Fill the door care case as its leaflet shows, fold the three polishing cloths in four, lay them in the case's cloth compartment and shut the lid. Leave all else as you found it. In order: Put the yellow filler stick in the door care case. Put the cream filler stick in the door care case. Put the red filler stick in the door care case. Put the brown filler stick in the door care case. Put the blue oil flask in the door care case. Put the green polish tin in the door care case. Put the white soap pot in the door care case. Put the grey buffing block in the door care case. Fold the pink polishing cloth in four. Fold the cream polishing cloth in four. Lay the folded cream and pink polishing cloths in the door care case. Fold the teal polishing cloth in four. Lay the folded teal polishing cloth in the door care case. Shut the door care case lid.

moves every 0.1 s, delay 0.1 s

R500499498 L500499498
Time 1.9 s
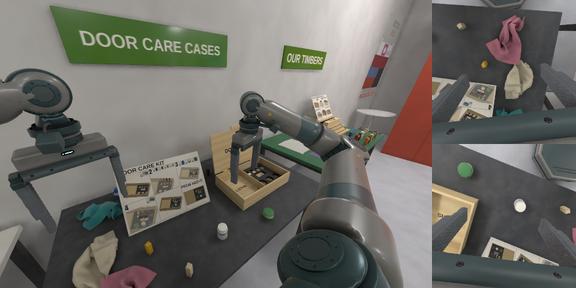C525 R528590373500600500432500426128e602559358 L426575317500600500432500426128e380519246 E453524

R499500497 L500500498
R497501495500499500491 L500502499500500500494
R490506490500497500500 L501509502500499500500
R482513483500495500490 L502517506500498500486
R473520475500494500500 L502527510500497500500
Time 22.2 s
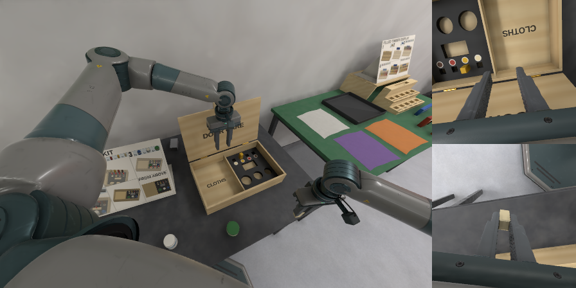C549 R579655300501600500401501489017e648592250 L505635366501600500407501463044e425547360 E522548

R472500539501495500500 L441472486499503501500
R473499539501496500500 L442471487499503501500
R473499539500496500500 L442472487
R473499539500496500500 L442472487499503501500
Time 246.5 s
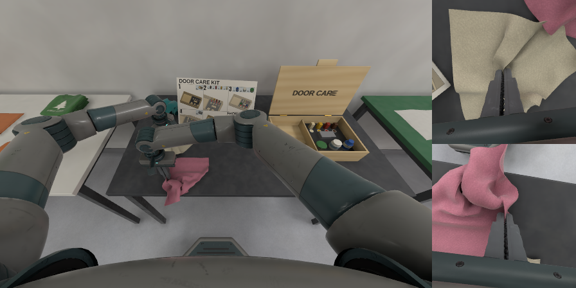C552 R443667331500600498400500500002e527586332 L436670382500600500458500409003e382582320 E500552

R500500499
R500500498 L500522498
R500499496
R500499493
R501499491500500500500
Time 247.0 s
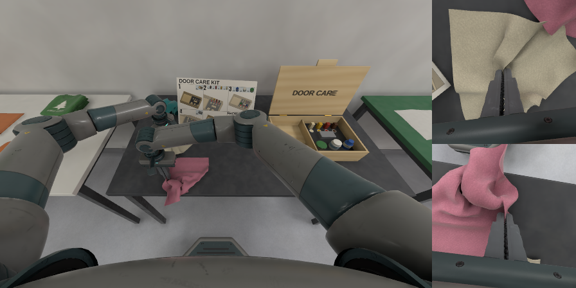C552 R443667330500600498400500500002e527586332 L436670382500600500458500409003e382582321 E500552

R501498489
R501498487
R500498485499501500500
R500498484 L500521499
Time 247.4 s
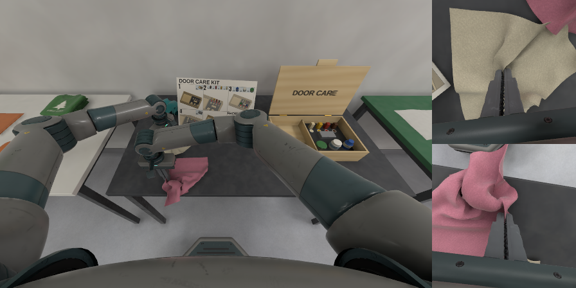C552 R443667328500600500400500500002e527586332 L436670382499600500458500409003e382582320 E500552

R500498484
R500498485
R500499486
L500520500
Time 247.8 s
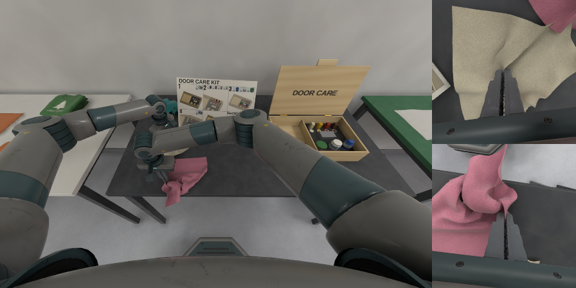C552 R443666326500600502400500501002e527586331 L436670381500600499458499409003e382582320 E500552

hold
hold
R500499487
R500499485
R500499483
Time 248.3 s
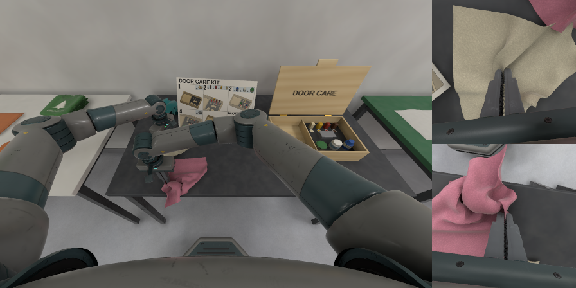C552 R443666325500600502400500501002e527586331 L436670381500600499458499409004e382582320 E500552

R500499482
R500499482
R499499482
R499499481
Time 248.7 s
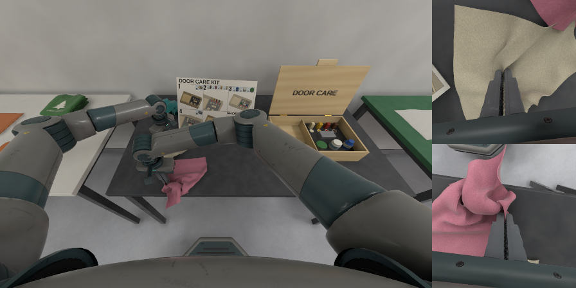C552 R444666324500600503400500501002e527586331 L436670381500600499458499409004e382582320 E500552

R499499481
R499499481
R499499483
R499499482 L498520503501500501490
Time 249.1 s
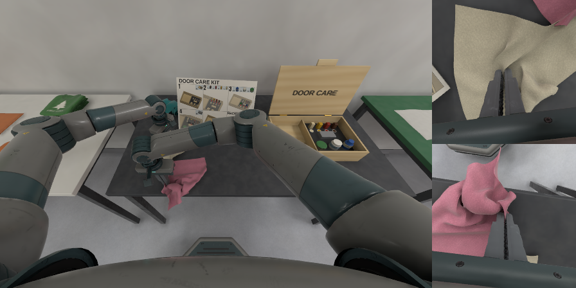C552 R444666323500600503400500501002e527586331 L436670381501600499457500410005e382582320 E500552

R499499481
R499499480495499500500
R498499479
hold
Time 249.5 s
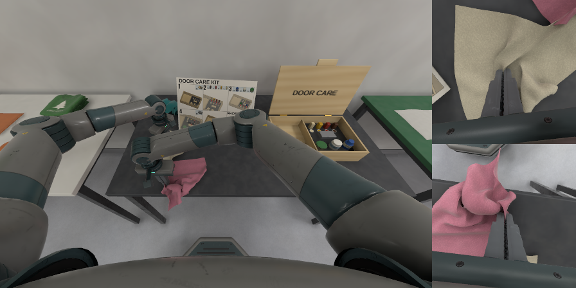C552 R444666322500600504400500501002e527586331 L436670380501600499456500410002e381582319 E500552

R498500480
R499500480
hold
L497519505
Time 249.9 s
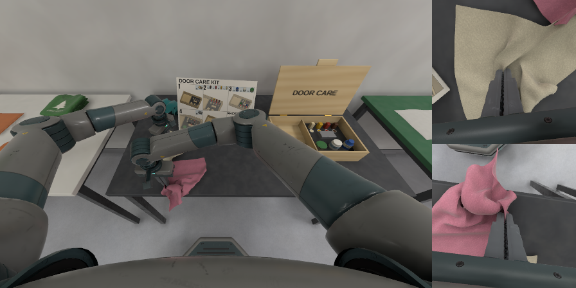C552 R444665321500600505400500501002e526586331 L436670380501600499456499410002e381582319 E500552

L497519505
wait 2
L497516505
L497512505
L497509506
L497507507
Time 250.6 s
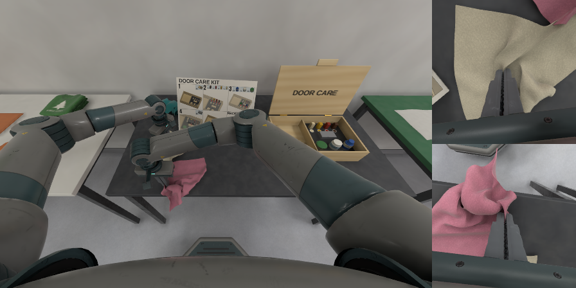C552 R444665321500600504400500501002e526586331 L436670379501600498456499410002e381582319 E500552

R498499482
L497506508
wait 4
R499499482
R499499479 L497505509
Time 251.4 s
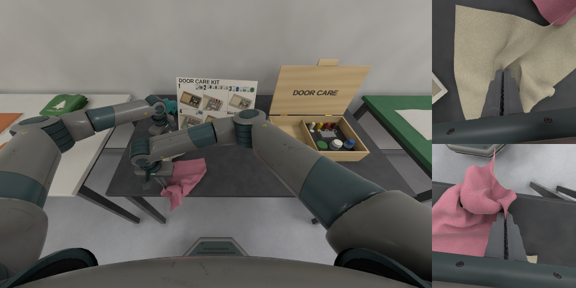C553 R444665320500600504400500501002e526585330 L437670378500600497456498410002e381582319 E500552

R499499478 L497506509
R499499478
R501499478
R506499478
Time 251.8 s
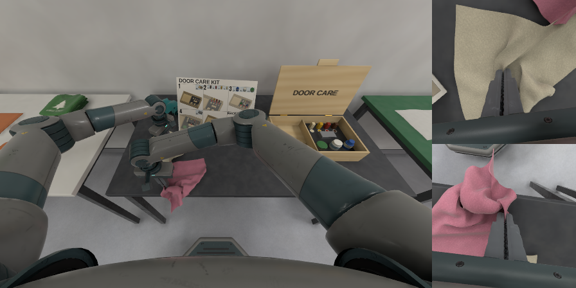C553 R444665319500600504400500501002e526585330 L437670378500600497455497411002e381582319 E500552

R510499478 L498505511
R513499478
R514499477
R515499477
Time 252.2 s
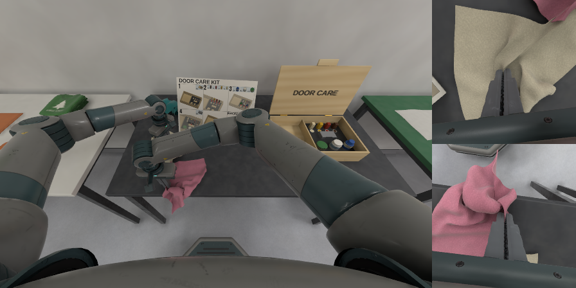C553 R447665319500600505400500501002e529585331 L437670377500600496455497411002e381582319 E500552

R515499477
R516499477
R511498477 L496504515
R502497477
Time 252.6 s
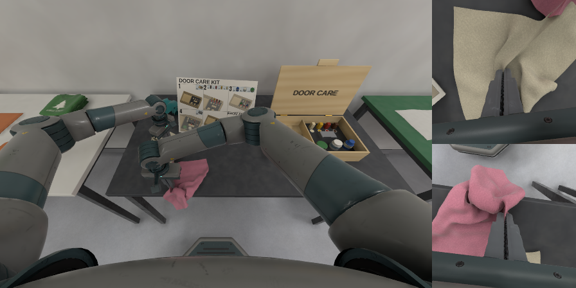C553 R451665318499600506400499501002e534585333 L437670377501600495455496411002e382582319 E500552

R494495477
R489493477
R487492478
R486492478
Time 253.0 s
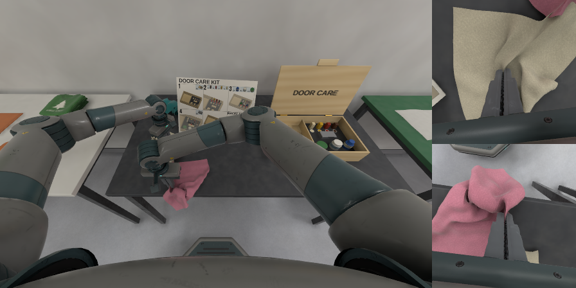C553 R450663318499600505400499501002e533584333 L437670376501600495455496411002e382582319 E500552

R485492478
R485491478
R484491478
R484490478
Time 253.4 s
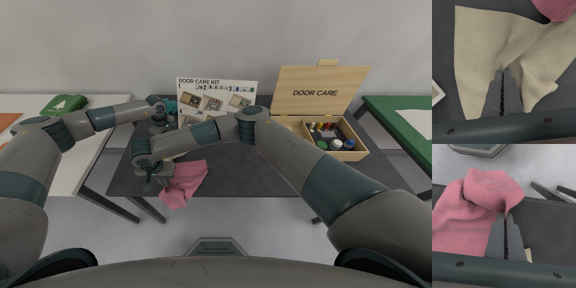C553 R446661318500600505400500501002e528583332 L437670377501600495455496411002e382582319 E500552

R484490478
R483489478
R482489478
R482489478
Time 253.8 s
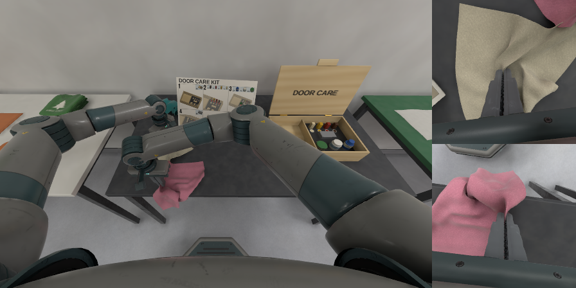C553 R441659318501600505400501502002e523581330 L437670376501600494455495411002e382582319 E500552

R481489478
R481488478 L497503516
R486489477
R495491476
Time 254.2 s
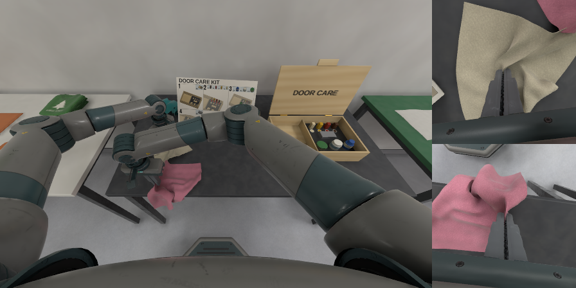C553 R437657318501600505400501502002e519580329 L436670376500600494455495411002e382581319 E500552

R503493476
R508494476
R510495476
R510495476
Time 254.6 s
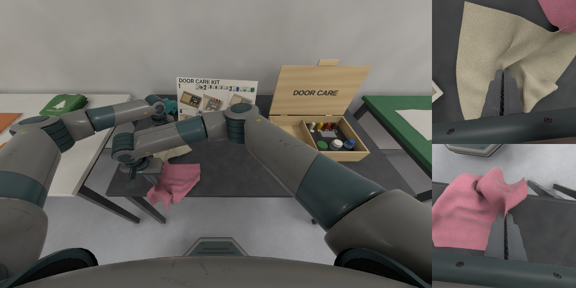C553 R438656318501600505400501502002e520579330 L436670376500600494455495411002e382581318 E500552

R511495476
R511495476
R509495476
hold
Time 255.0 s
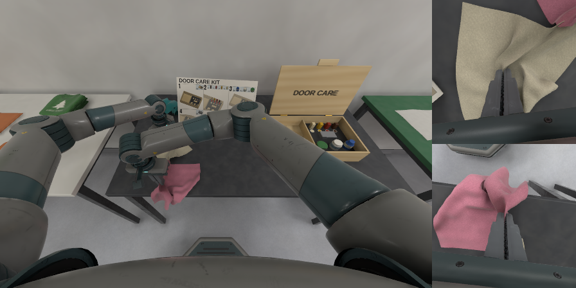C553 R442656318500600505400500502002e525579331 L436670376500600494455494411002e382581318 E500552

hold
R499495476
hold
hold
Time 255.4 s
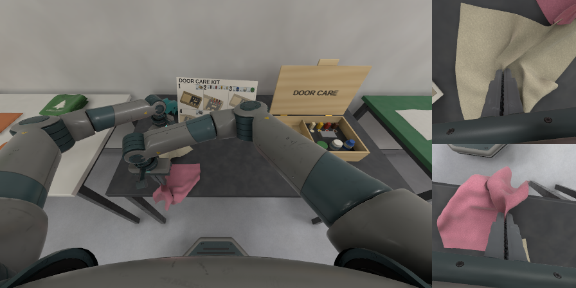C553 R444656318500600505400500502002e526579332 L437670376500600494455494411002e382581319 E500552

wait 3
L498502517
L498499517
L498498517
L498497518
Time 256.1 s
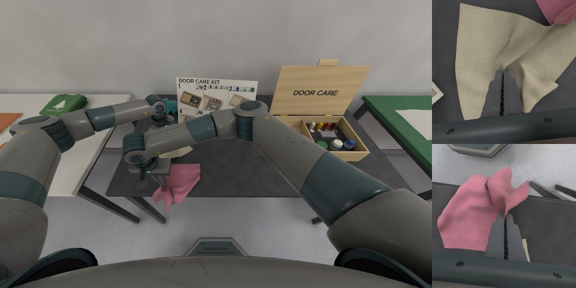C553 R444656317500600505400500502002e526579332 L437670376500600493455494411002e382581318 E500552

L498496518
hold
hold
hold
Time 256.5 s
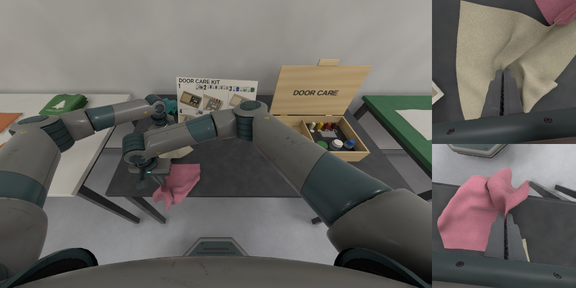C553 R444656317500600505400500502002e526579332 L437669375500600493455494411002e382581318 E500552

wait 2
R498495476 L498497518
R498495475
R498494474
R498494473 L497497518
R498494473
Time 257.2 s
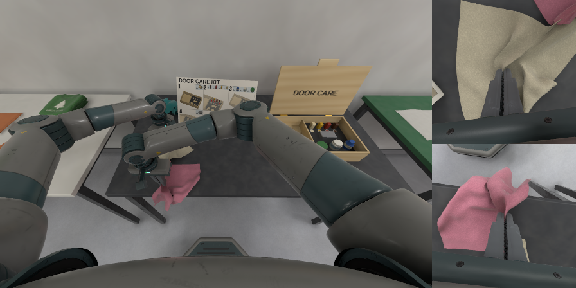C553 R444655317500600505400500502002e526579332 L437669375500600493455494411002e382581318 E500552

R498494472 L497497519
R498494472 L498497520
R498494471 L498496520
R498494471
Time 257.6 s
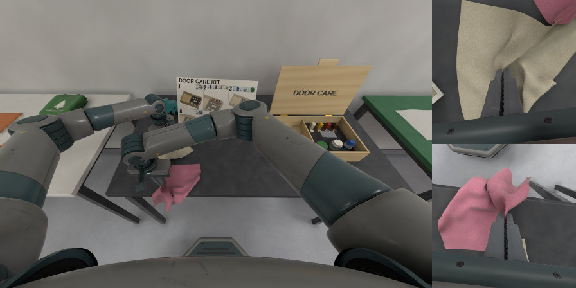C553 R444655316500600506400500502002e526579332 L437669375501600492455493411002e381581318 E500552

R498494470
R498494471 L497497520
R499495471 L497496520
R499495470
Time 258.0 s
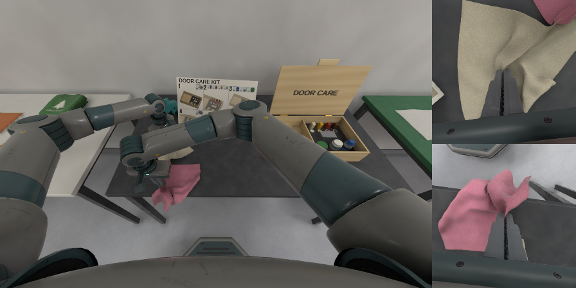C553 R444655315500600506400500502002e526579332 L437668375501600492455493411002e381581318 E500552

R498494470
R498494470 L498496521
R498494470
R498494469
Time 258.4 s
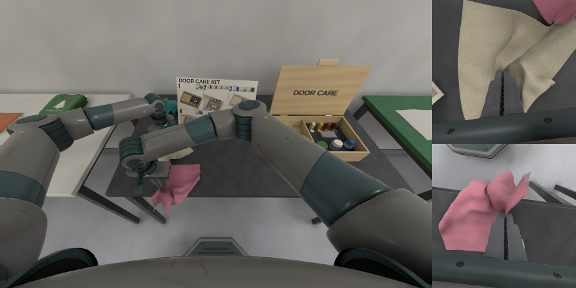C553 R444654314500600507400500502002e525579331 L437668374500600492455493411002e381580318 E500552

R499494469 L497496522
R499494469 L497496522
R499494469 L497496522
R498494469
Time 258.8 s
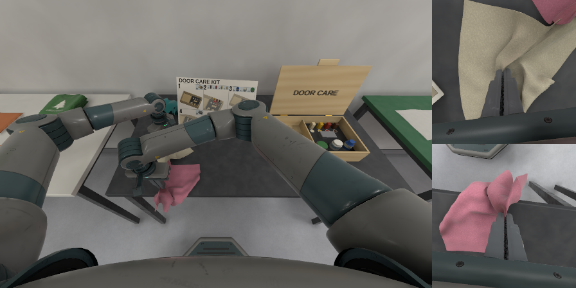C553 R444654313500600507400500502002e525579331 L437667375500600492455493411002e381580318 E500552

R498494469 L498496521
R498494469 L498496522
R499495469 L497495522
R499495470
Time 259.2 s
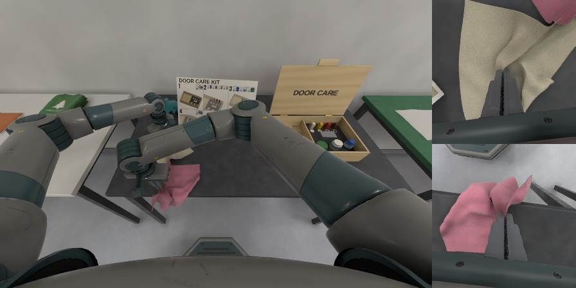C553 R444654311500600507400500502002e525578331 L437667374500600492455493411002e381580318 E500552

hold
L498496522
hold
L498496522
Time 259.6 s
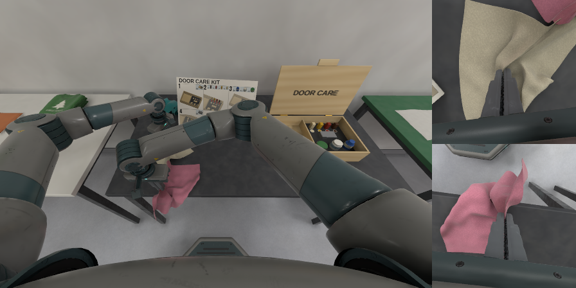C553 R444653311500600507400500502002e525578331 L437666374500600492455493411002e381580318 E500552

L498496522
L498495522
hold
hold
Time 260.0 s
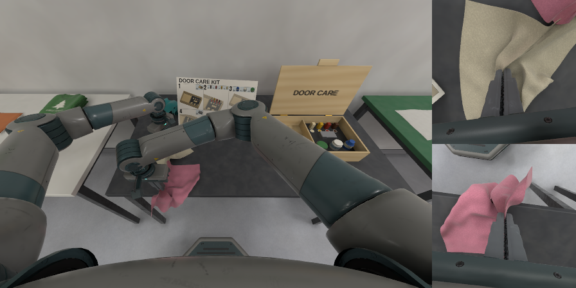C553 R444653311500600507400500502002e525578331 L437666374500600492455493411002e381580318 E500552

hold
hold
hold
hold
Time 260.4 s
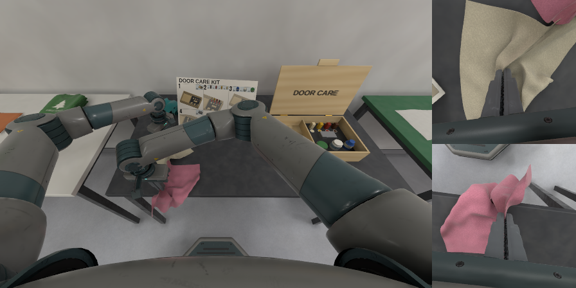C553 R444653311500600507400500502002e525578331 L437666374500600492455493411002e381579318 E500552

hold
hold
hold
hold
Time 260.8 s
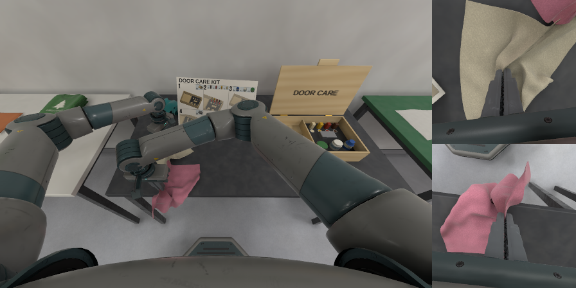C553 R444653311500600507400500502002e525578331 L437666374500600492455493411002e381579318 E500552

hold
hold
hold
hold
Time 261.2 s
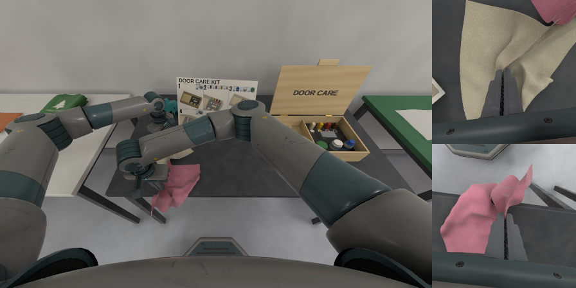C553 R444653311500600507400500502002e525578331 L437666374500600492455493411002e381579318 E500552

hold
hold
R499495474
R499494477 L498496522510496501500
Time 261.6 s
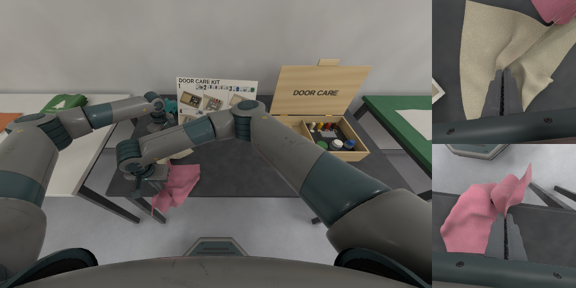C553 R444653311500600507400500502002e525578331 L437666374500600492455493411002e381579318 E500552

R500491483491497500500 L498496522511496501500
R502488490490497500500 L498495522511496501500
R504485498489496500500 L499494520512496501500
R505483505489496500500 L500493518512495501500
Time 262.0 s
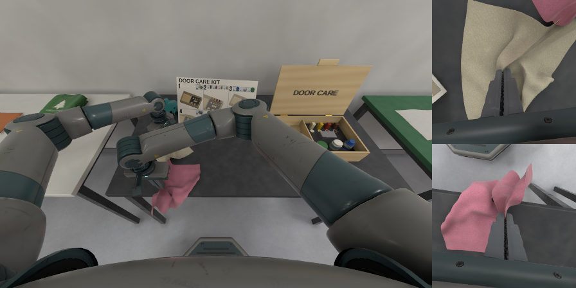C553 R445652313500600505400500500002e526577332 L437666375500600494455495411002e381579318 E500552

R505482510490496500500 L501493515512495501500
R506482515492496500500 L501493513510496501500
R506483516493497500500 L501494510508497501500
R506486516495497500500 L501495507506498501500
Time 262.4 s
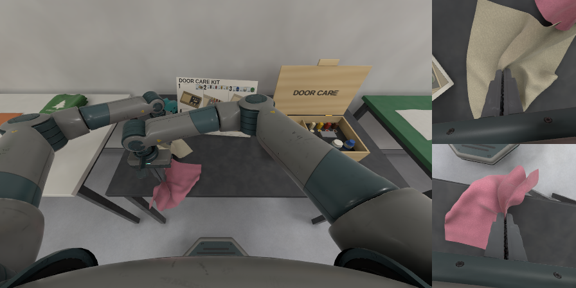C553 R446647319500600497400500496002e530575334 L437664378500600503459502409002e379579317 E500552

R504489512
R503493507 L501497503503499500500
hold
L500498501502499500500
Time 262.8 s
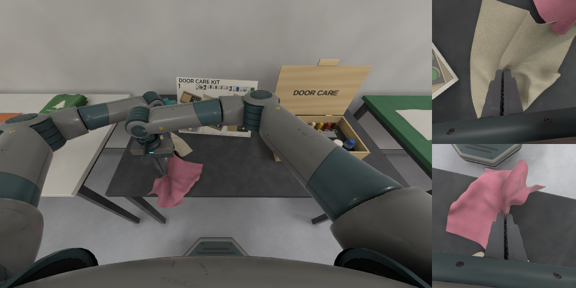C553 R447644324500600493400500494002e532573335 L438663379499600507460506409002e378578317 E500552

hold
hold
hold
hold
